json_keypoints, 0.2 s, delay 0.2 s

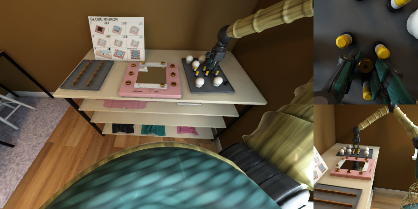R 654 -621 36, 1 0 -100, 95 -31 1, 30. Base. Head -19 52. Camera 121 -25 521, 58 -20 -79, -33 -95 0
{"arm": {"points": [652.5, -621.8, 155.9, 630.1, -613.6, 35.7, 677.4, -629.1, 36.1]}, "base": [0.0, 0.0, 0.000], "head": [-0.333, 0.913]}

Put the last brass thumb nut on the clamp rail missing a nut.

{"arm": {"points": [652.6, -622.5, 153.3, 644.4, -618.8, 33.2, 663.4, -625.0, 33.3]}, "base": [0.1, 0.0, 0.000], "head": [-0.332, 0.913]}
